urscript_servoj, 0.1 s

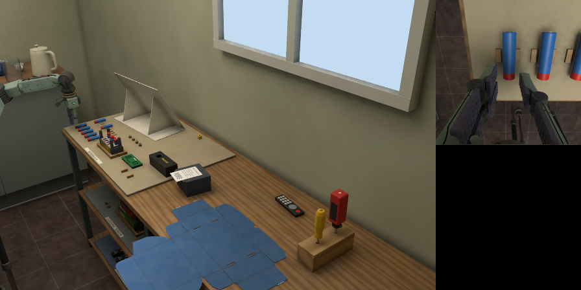R joints -54 101 78 103 -103 -99 -35, 711 7 53, 0 0 -100, -29 -96 0, 29. Torso joints 563. Base. Camera -481 -1953 980, 69 56 -45, 62 -79 -3
servoj([-0.9383, 1.7586, 1.3640, 1.7995, -1.8005, -1.7214, -0.6059])
rq_move(193)
set_torso([0.563])
set_base([0.000, 0.000, 0.0000])

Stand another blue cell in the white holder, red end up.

servoj([-0.9414, 1.7402, 1.3922, 1.8190, -1.7742, -1.6942, -0.6086])
set_base([0.000, 0.000, -0.0001])
